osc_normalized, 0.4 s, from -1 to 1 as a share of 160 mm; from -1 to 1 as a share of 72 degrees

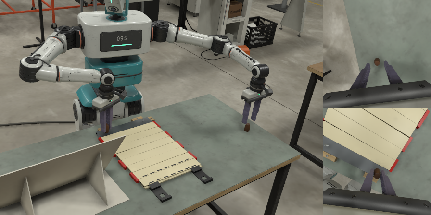R 346 -132 36, 0 0 -100, 52 -86 0, 25. L 517 531 64, 0 0 -100, 18 -98 0, 51. Base. Camera 1732 -557 1006, -77 39 -50, 41 91 8

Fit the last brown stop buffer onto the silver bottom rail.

[0.000, 0.000, 0.000, 0.000, 0.000, 0.000, 0.80, 0.011, 0.000, -0.119, 0.000, 0.001, 0.007, 0.21, 0.000, 0.000, 0.000]
